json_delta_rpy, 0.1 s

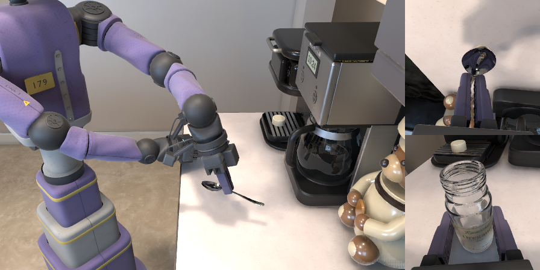R 363 269 957, 37 91 -18, 93 -37 0, 41. L 529 142 999, 38 8 -92, -49 86 -12, 4. Camera 861 -275 1491, -58 59 -56, 72 70 0

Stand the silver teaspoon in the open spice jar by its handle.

{"right": {"grip": 0.46}, "left": {"position": {"x": -9.5, "y": 6.9, "z": 13.7}, "rotation": {"roll": -4.6, "pitch": 2.4, "yaw": 4.5}, "grip": 0.00}}
